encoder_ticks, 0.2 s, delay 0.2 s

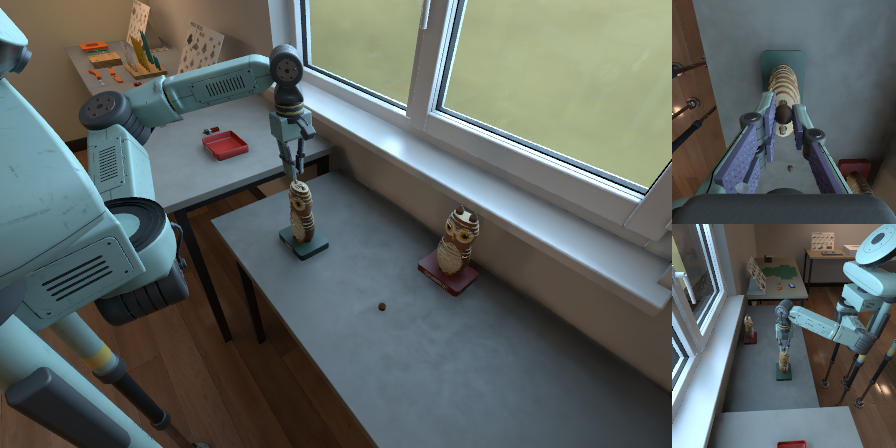R joints -74 105 72 106 70 102 62, 654 136 244, 0 0 -100, 99 -17 0, 16. Torso joints 609. Base. Camera 186 -438 697, 55 51 -66, 68 -73 1
1209,3248,2870,3259,2843,3207,2757,16,609,0,0,2048

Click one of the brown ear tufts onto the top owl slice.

1210,3243,2875,3262,2845,3204,2754,8,609,0,0,2048
